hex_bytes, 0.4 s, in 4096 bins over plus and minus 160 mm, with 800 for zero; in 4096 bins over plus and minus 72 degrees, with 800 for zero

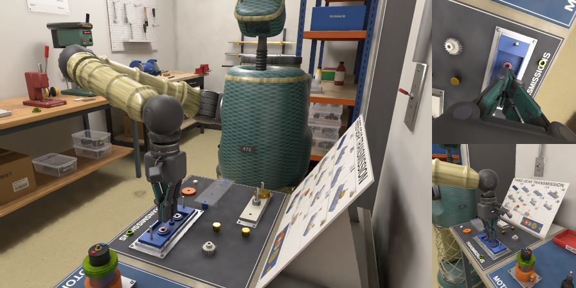R -110 376 606, 0 100 -3, -92 1 40, 0. Camera 429, 0 32 95, 100 -1 0

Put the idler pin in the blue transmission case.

7EB7EE6B57FB8117FFFFF
